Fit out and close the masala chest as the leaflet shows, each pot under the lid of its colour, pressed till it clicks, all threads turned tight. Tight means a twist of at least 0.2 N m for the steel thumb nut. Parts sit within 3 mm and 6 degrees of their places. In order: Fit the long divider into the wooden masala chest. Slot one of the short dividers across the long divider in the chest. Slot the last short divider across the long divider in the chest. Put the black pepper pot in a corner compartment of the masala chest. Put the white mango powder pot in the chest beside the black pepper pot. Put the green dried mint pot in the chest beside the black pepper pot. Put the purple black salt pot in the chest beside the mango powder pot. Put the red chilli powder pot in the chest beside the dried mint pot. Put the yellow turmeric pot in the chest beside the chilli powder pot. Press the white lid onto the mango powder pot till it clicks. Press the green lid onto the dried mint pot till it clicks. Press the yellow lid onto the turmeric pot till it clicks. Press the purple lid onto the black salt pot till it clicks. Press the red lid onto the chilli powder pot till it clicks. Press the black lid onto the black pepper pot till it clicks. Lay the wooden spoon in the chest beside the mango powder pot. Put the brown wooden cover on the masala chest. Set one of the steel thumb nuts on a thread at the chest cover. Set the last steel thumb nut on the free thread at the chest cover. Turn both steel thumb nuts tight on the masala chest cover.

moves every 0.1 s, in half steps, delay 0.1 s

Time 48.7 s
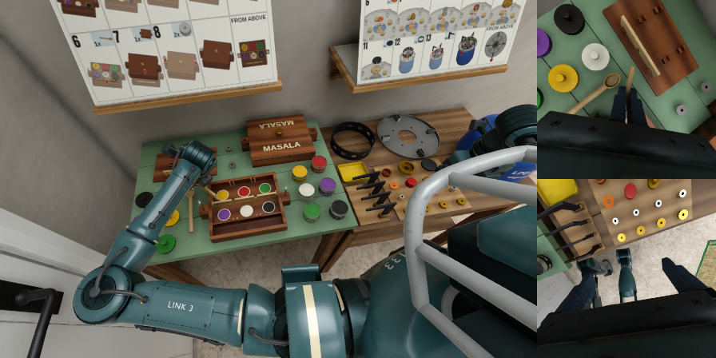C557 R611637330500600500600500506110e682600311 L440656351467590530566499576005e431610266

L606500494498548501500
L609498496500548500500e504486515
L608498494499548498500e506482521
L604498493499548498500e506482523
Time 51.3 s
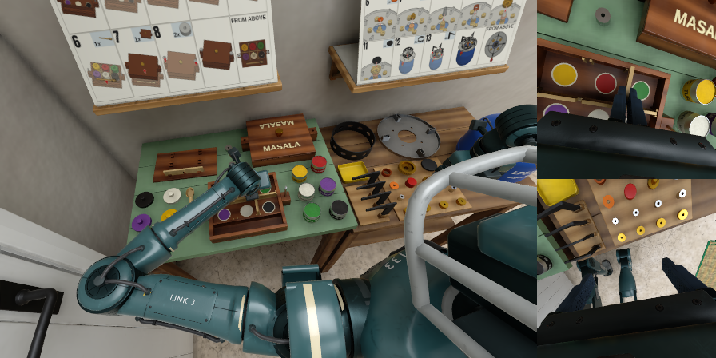C557 R611637330500600500600500506110e682600311 L482662349501589545598489518005e431609268

L496508501498500509500
L498510501497500513500
L500512500495500514500
L500512500495500512500
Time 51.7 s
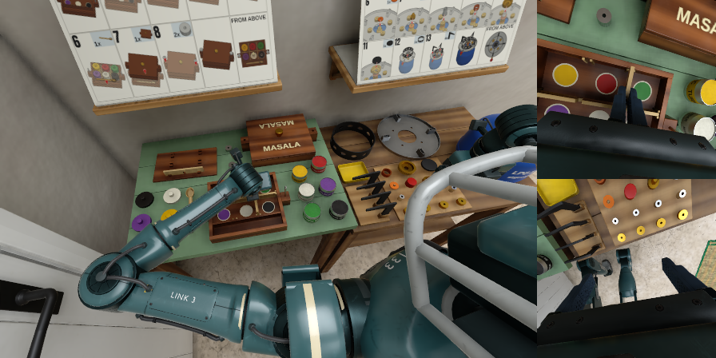C557 R611637330500600500600500506110e682600311 L482663349497589545598494518005e432608271

L500512500498500507500
L500512500
L500512500
L500512500
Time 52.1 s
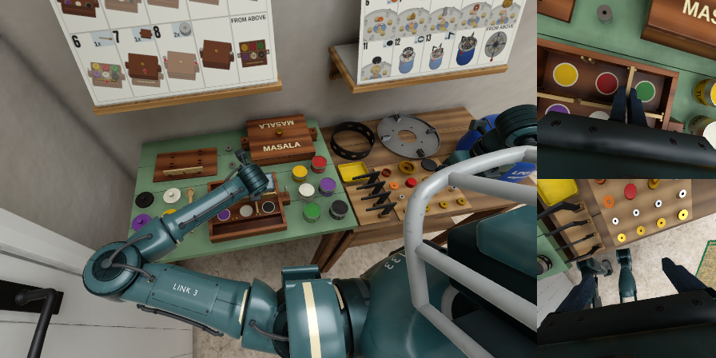C557 R611637330500600500600500507110e682600311 L482665349492590543598500518005e433607274

L502512499
L502510499
hold
hold
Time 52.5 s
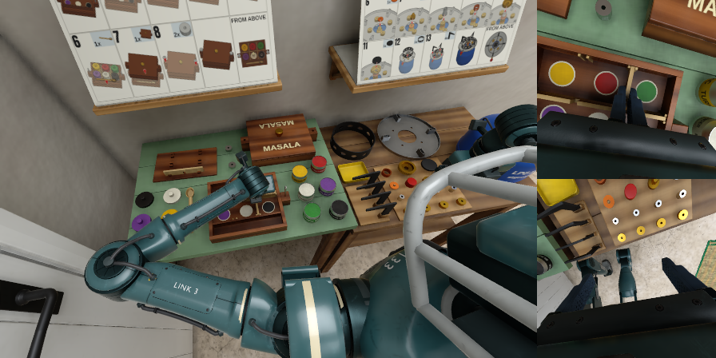C557 R611637330500600500600500507110e682600311 L482667349492590543598500518005e433608275

L500500500500500500500
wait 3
L500500500500500500515
hold
hold
